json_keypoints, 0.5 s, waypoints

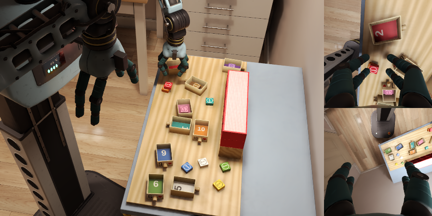R 335 -92 1312, 0 0 -100, 0 100 0, 112, tips 19 -66 131, 19 66 131, -19 66 131, -19 -66 131. L 169 444 881, -4 -2 -100, 85 52 -5, 37, tips 19 27 131, 19 -26 131, -19 -27 131, -19 27 131. Base. Camera 718 -492 1873, -36 56 -74, 85 53 -1
{"right": {"points": [335.7, -92.2, 1432.4, 335.4, -158.2, 1312.5, 335.4, -26.5, 1312.4], "thumb": [18.6, -65.8, 131.2], "index": [18.6, 65.7, 131.2], "middle": [-18.6, 65.7, 131.2], "ring": [-18.6, -65.7, 131.2]}, "left": {"points": [174.6, 447.0, 1000.5, 193.5, 459.1, 879.2, 145.1, 429.5, 882.0], "thumb": [18.6, 26.9, 131.4], "index": [18.6, -25.9, 131.4], "middle": [-18.6, -26.7, 131.4], "ring": [-18.6, 26.5, 131.3]}, "base": [0.0, 0.0, 0.000]}

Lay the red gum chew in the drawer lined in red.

{"right": {"points": [336.2, -92.8, 1432.3, 335.7, -158.7, 1312.4, 335.7, -27.0, 1312.3]}, "left": {"points": [181.8, 383.8, 1004.6, 209.2, 391.9, 884.7, 154.9, 375.5, 884.5], "thumb": [18.6, 27.0, 131.4], "index": [18.6, -26.2, 131.3], "middle": [-18.6, -26.9, 131.3], "ring": [-18.6, 26.9, 131.2]}, "base": [0.1, -0.1, 0.000]}
